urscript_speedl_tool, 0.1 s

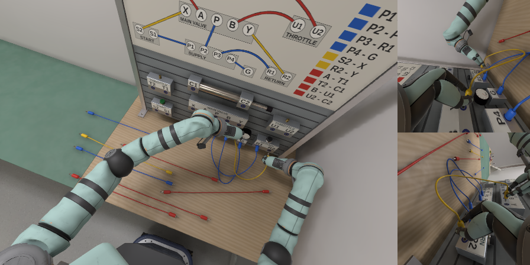R 384 723 297, 23 82 53, -94 5 33, 0, tips 12 32 104, 13 52 105, 5 38 53. L 216 618 357, 38 79 47, -91 25 32, 3, tips 14 -28 105, 13 -50 106, 6 -38 54. Base. Camera 809, 9 86 50, 99 -11 0

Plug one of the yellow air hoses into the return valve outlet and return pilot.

speedl(in_tool([0.000, 0.000, 0.000, 0.00, 0.00, 0.00]), a=5) # right
rq_move(255) # right
set_thumb([0.000, 0.000, 0.000]) # right
set_index([0.000, 0.000, 0.000]) # right
set_middle([0.000, 0.000, 0.000]) # right
speedl(in_tool([0.000, 0.000, 0.000, 0.00, 0.00, 0.00]), a=5) # left
rq_move(255) # left
set_thumb([0.000, 0.000, 0.000]) # left
set_index([0.000, 0.000, 0.000]) # left
set_middle([0.000, 0.000, 0.000]) # left
set_base([0.000, 0.000, 0.00])
